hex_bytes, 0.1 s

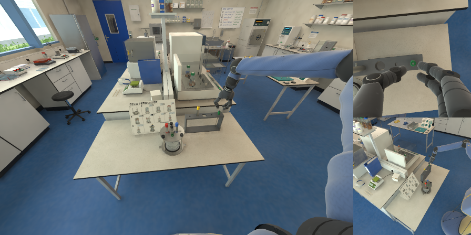R 369 569 808, 1 97 22, 100 1 -7, 25, tips 0 -25 177, 15 23 178, -15 23 178. Base. Camera 1640, 0 65 76, 100 0 0

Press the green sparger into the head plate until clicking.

8017FE898800800800D67800800800800800800800800800800800800
